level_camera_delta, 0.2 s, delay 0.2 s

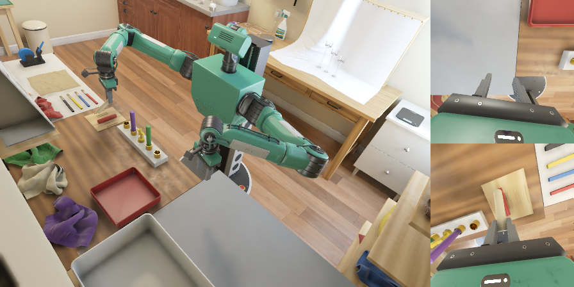R -415 793 1110, -2 100 -4, -58 2 82, 20. L 64 754 662, -1 100 0, -57 0 82, 48. Base. Camera 1727, 10 67 74, 99 -14 0

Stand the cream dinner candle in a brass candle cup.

R512485484519508477492 L500500500 B500500500
